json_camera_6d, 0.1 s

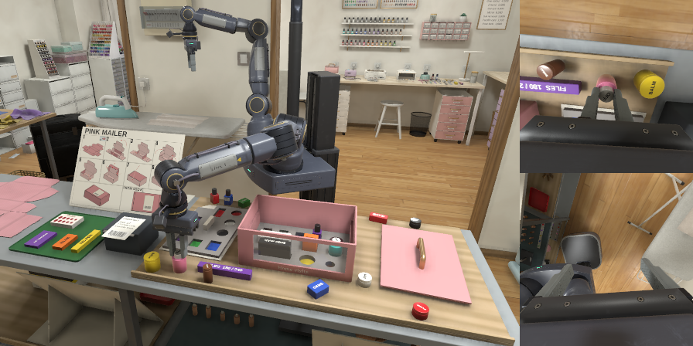R -314 -491 1685, 0 92 40, -27 -38 88, 110. L -220 212 984, 0 92 40, -97 -10 22, 22. Base. Camera 655, 0 -92 -40
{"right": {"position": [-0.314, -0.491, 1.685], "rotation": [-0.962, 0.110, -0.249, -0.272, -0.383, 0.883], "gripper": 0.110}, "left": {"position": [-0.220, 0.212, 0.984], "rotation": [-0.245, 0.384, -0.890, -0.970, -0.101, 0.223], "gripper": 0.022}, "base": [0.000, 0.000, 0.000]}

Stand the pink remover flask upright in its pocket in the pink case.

{"right": {"position": [-0.314, -0.491, 1.685], "rotation": [-0.962, 0.109, -0.250, -0.272, -0.382, 0.883], "gripper": 0.110}, "left": {"position": [-0.217, 0.198, 0.978], "rotation": [-0.241, 0.385, -0.891, -0.971, -0.099, 0.219], "gripper": 0.000}, "base": [0.000, 0.000, 0.000]}
